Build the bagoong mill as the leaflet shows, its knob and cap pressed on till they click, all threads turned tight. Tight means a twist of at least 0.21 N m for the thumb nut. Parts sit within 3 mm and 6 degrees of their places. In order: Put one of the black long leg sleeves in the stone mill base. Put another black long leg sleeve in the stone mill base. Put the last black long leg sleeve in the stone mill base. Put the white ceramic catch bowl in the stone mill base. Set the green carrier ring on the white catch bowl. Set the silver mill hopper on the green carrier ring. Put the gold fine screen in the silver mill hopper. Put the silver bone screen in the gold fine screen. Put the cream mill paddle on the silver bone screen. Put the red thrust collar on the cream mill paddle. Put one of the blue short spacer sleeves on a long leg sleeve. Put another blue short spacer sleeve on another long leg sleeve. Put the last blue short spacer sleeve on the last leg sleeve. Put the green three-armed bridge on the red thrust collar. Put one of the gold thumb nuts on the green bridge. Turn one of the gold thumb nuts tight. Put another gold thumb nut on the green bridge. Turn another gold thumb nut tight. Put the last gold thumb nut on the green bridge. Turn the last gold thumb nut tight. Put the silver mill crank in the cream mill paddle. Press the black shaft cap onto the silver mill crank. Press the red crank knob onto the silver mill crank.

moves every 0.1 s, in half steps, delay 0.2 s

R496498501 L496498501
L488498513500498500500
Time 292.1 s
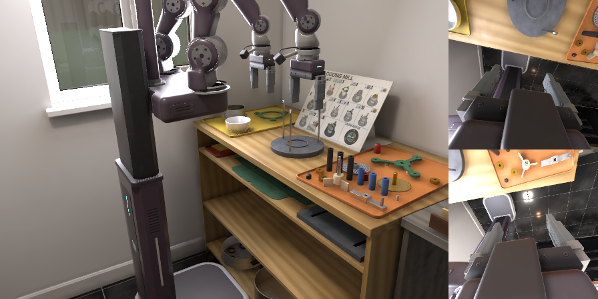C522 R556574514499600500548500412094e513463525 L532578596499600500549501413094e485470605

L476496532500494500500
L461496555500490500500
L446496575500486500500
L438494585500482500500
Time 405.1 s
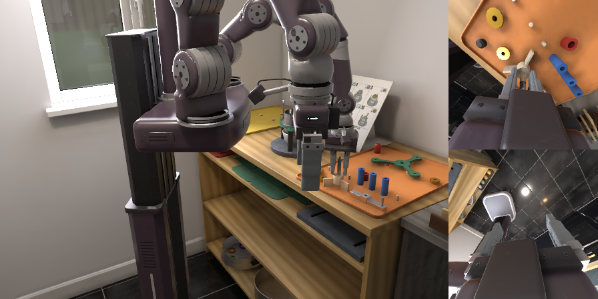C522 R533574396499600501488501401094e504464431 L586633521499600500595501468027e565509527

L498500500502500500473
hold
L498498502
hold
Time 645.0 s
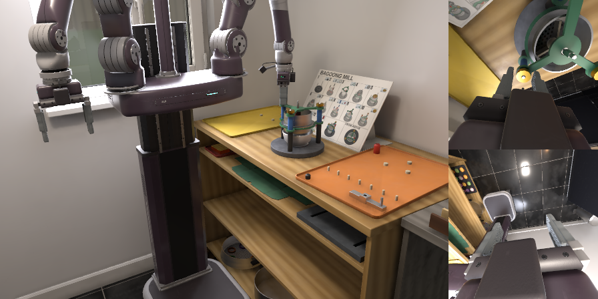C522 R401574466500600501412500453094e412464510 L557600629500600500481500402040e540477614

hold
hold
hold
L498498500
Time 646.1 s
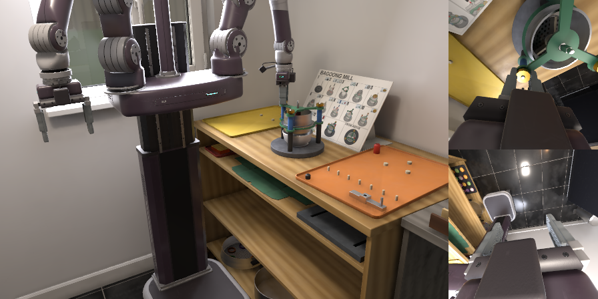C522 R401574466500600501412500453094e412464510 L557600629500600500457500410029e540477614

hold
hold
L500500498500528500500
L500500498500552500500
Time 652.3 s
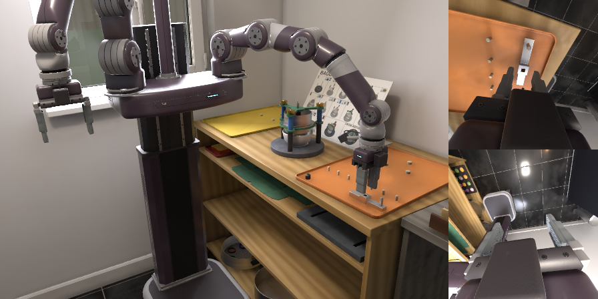C522 R401574466500600501412500453094e413465511 L600636495499600502416500446040e561534528

L498518502
hold
hold
hold
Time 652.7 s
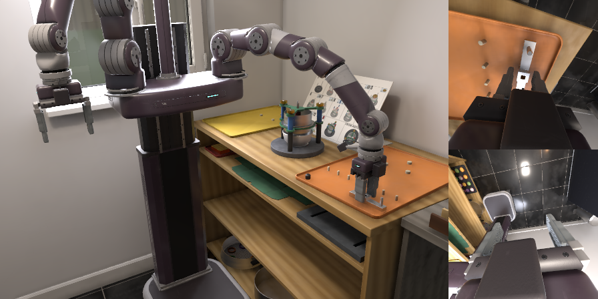C522 R401574466500600501412500453094e413465511 L600641495500600502416501446040e561538528

L498498502500500500460
hold
hold
hold
hold
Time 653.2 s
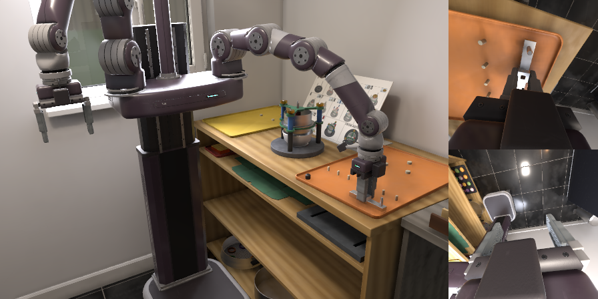C522 R401574466500600501412500453094e413465511 L600641495500600502416501446024e561538528

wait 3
L499476504
L497454513500502500500
L489444543500506500500
L481446576500510500500
L477448593500512500500
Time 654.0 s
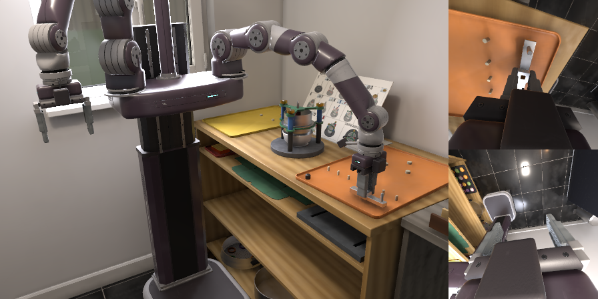C522 R401574466500600501412500453094e413465511 L599635497500600502415501448024e561527530

L476450599502512502500
L476452599502512502500
L476452597502514502500
L476452597502514502500
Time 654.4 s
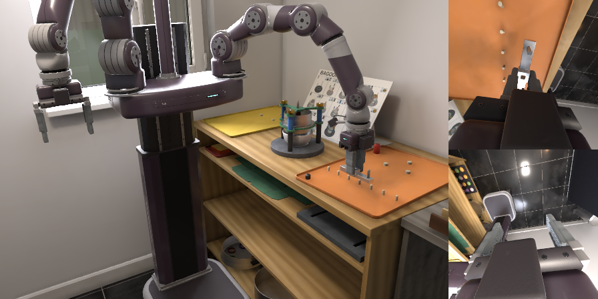C522 R401574466500600501412500453094e413465511 L595624517501600501411501455024e561508540

L474452600502512502500
L474452600500512502500
L476450599500514502500
L476450599502514500500
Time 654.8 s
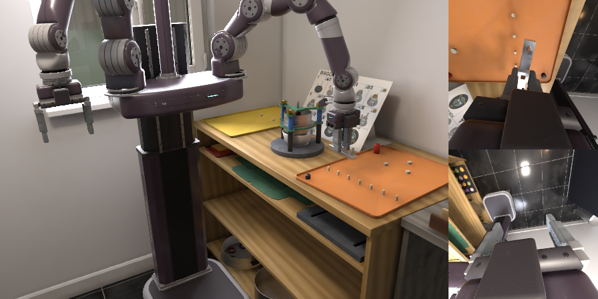C522 R401574466500600501412500453094e413465511 L589614538500600501407501464024e560494554

L476452599502514500500
L476452599502512502500
L476452597502512502500
L476452599502514502500
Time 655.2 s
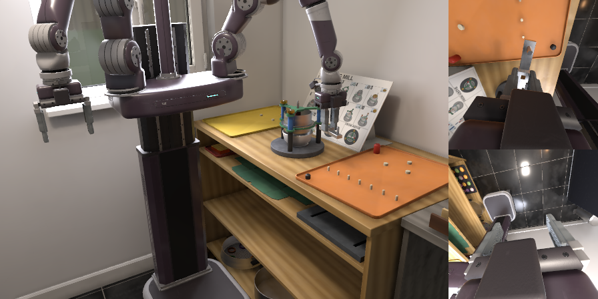C522 R401574466500600501412500453094e413465511 L584602562500600500403500475024e555482569

L476452599502514502500
L476450599502514500500
L474450600502512500500
L474452600502512502500
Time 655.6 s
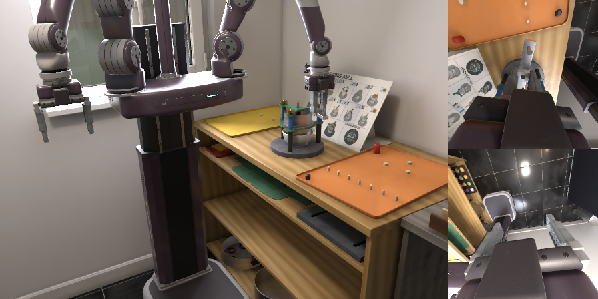C522 R401574466500600501412500453094e413465511 L579593581500600500401500484024e546473582

L477456595502512502500
L480474580502512502500
L484496561502510502500
L493510534500508500500
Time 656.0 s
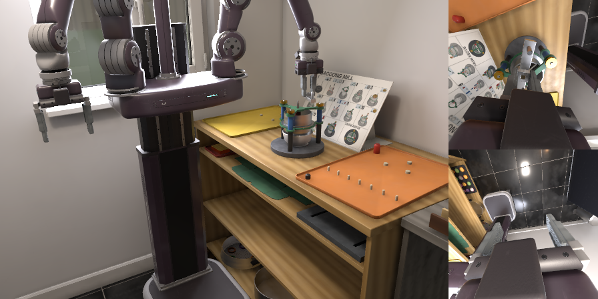C522 R401574466500600501412501453094e413465511 L574584602501600500400501493024e538468592

L499518513500504500500
L500512502
hold
hold
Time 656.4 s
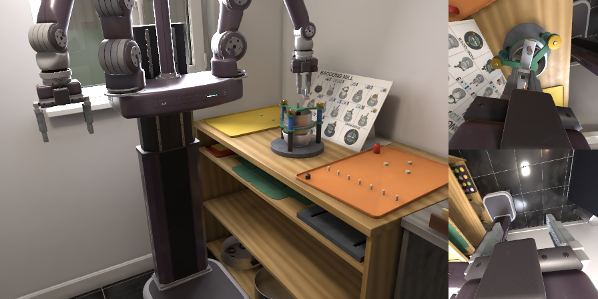C522 R401574466500600501412500453094e413465511 L573587608500600500400500498024e539470595

hold
hold
hold
L500500498
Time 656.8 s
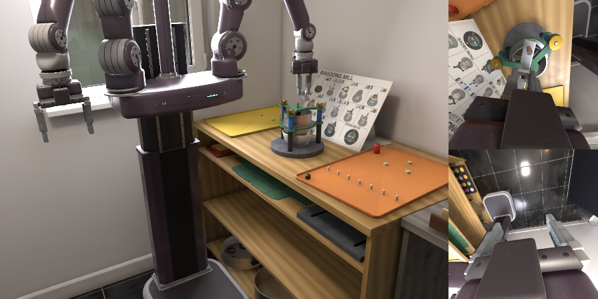C522 R401574466500600501412500453094e413465511 L573587608500600500400500498024e539470595

hold
hold
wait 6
L485504507500498500500
L475512516500496500500
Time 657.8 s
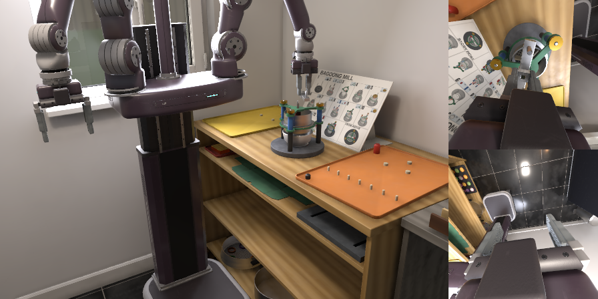C522 R401574466500600501412500453094e413465511 L572587608500600500400500498024e540470595

L476514513
L485514507
L493516504
L498516500
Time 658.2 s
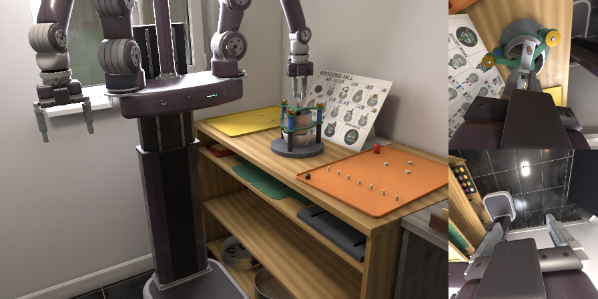C522 R401574466500600501412500453094e413465511 L568590610500600500400500496024e540471597

L500514500
L500512500
hold
hold
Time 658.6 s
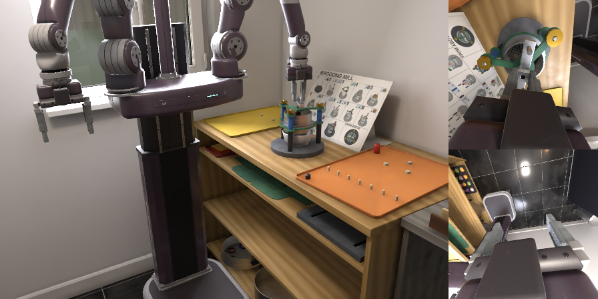C522 R401574466500600501412500453094e413465511 L568594610500600500400500496024e542473598

hold
L498510500500498500500
L498520500
L500518500
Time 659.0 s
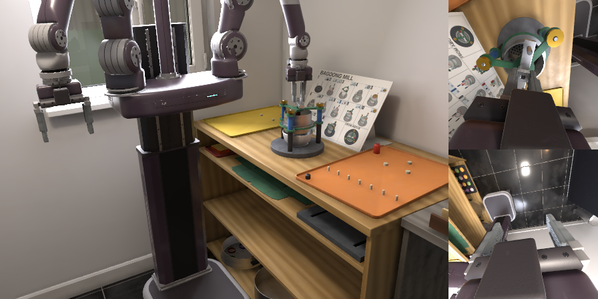C522 R401574466500600501412500453094e413465511 L568595610500600500400500496024e543474599

L500512500
L500506500
hold
hold
